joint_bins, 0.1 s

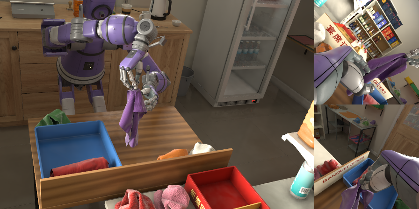R joints 151 -9 -98 41 77 -105 114, 647 21 338, 26 11 -96, 40 -92 0, 0, tips 14 39 125, 23 46 124, 4 48 126, -13 47 122. L joints 47 41 -19 130 19 -37 119, 550 97 205, 46 -89 -3, -89 -46 4, 30, tips 15 -24 124, 21 -69 126, 4 -70 125, -13 -70 122. Torso joints 339. Base. Camera 1634 -404 927, -75 41 -52, 39 91 16

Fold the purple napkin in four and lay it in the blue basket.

128 128 128 128 128 128 128 0 128 128 128 128 128 128 128 128 128 128 128 128 128 127 128 128 127 128 128 80 128 128 128 128 128 128 128 128 128 128 128 128 128 128 128 128
